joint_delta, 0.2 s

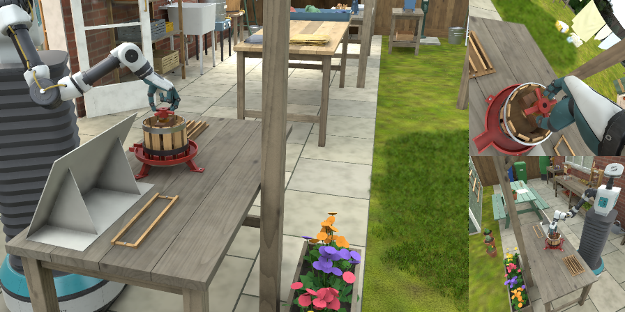R joints 13 27 107 25 -83 8, 488 -350 995, -4 2 -100, 100 0 -4, 48, tips 15 15 124, 23 78 125, 6 79 126, -10 40 63, -22 40 58. Torso joints 461. Base. Camera 366 -1988 1509, 21 89 -40, 97 -23 -1

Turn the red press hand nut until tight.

R517512522515464514499t500500500i500501500m500500500r500500501l501499500 B500500500
